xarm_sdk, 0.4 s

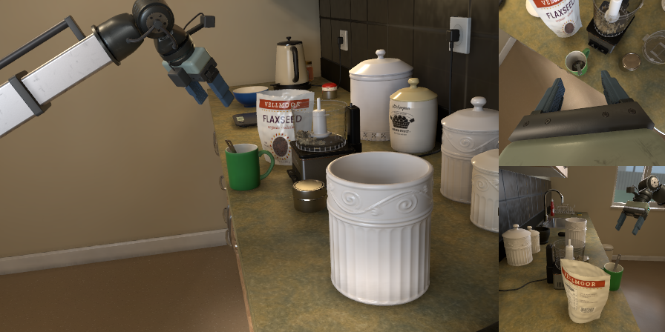R 510 648 239, 4 58 -81, 100 -6 0, 70. Camera 1235 -114 433, -61 72 -32, 78 62 -9
arm.set_servo_cartesian([510.4, 647.8, 238.5, 179.9, -35.8, 86.6])
arm.set_gripper_position(633)

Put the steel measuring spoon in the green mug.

finish()
